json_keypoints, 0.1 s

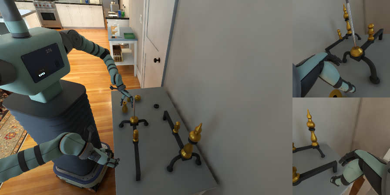R 493 -199 950, 32 56 -77, 86 -50 0, 44, tips 13 11 105, 18 67 106, 3 68 106. L 397 200 883, 7 -45 -89, -100 -6 -5, 72, tips 13 3 105, 18 -82 106, 3 -81 106. Base. Camera 678 -449 1552, -17 75 -64, 96 27 6
{"right": {"points": [454.8, -265.9, 1042.0, 465.6, -183.3, 950.0, 520.9, -215.4, 949.9], "thumb": [12.6, 11.1, 104.5], "index": [17.7, 67.3, 105.6], "middle": [3.2, 67.9, 105.5]}, "left": {"points": [387.9, 253.6, 990.1, 350.9, 196.8, 881.0, 442.3, 202.5, 885.6], "thumb": [13.2, 2.9, 104.6], "index": [17.5, -81.7, 105.6], "middle": [3.5, -81.0, 105.5]}, "base": [0.0, 0.0, 0.000]}

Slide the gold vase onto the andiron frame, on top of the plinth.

{"right": {"points": [455.2, -265.8, 1041.8, 466.0, -183.0, 949.8, 521.4, -215.3, 949.6], "thumb": [12.8, 11.1, 104.6], "index": [17.6, 67.4, 105.5]}, "left": {"points": [351.9, 289.6, 965.2, 322.3, 217.5, 863.1, 412.7, 234.8, 866.2], "thumb": [13.0, 2.9, 104.5], "index": [17.5, -81.6, 105.6], "middle": [3.5, -81.1, 105.5]}, "base": [0.0, -0.1, 0.000]}
